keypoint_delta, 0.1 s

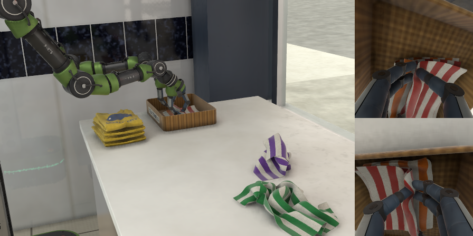R -20 586 1912, 11 99 10, -94 13 -31, 0, tips 0 -11 144, 12 5 144, -12 4 147. L -70 586 2058, 14 99 0, 88 -13 45, 0, tips 0 12 145, 12 -4 146, -12 -6 146. Base. Camera 644, -2 30 95, 100 5 0

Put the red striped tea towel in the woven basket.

R498503499t500521489i500488494m500481490 L499504501504500500496500496t500477488i500519490m500518491 B500500500
